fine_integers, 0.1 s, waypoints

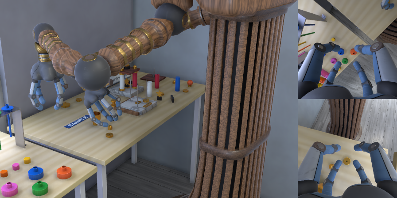R 410 240 101, -57 -25 -78, 22 87 -44, 64, tips 0 -42 179, 42 0 179, 0 42 179, -42 0 179. L 446 560 268, 0 0 -100, 0 -100 0, 69, tips 0 45 179, 44 0 179, 0 -44 179, -44 0 179. Base. Camera -777 1442 874, 58 -72 -37, -77 -63 2
40992,24020,10141,-4675,-25004,5005,6399,0,-4180,17935,4181,3,17901,15,4179,17941,-4200,-11,17891,44576,56021,26805,-31380,64,2,6918,0,4458,17865,4417,2,17891,0,-4420,17891,-4420,1,17890,0,0,0

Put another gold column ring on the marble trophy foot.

40948,24019,6616,-4717,-25077,4956,6358,0,-4172,17935,4212,3,17911,22,4190,17936,-4154,-11,18033,44596,56056,26745,-31387,53,-204,6968,0,4514,17908,4524,2,17920,0,-4526,17920,-4428,1,17919,-69,-76,-1
